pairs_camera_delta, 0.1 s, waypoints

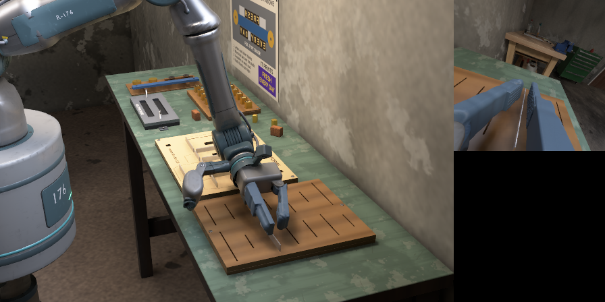R 84 138 1156, 29 64 -71, -95 11 -29, 13. Base. Camera 651, -3 -91 -42

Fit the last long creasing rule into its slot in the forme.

position x=+0 y=+3 z=+5 | base forward=+0 left=+1 turn_left=+0.0
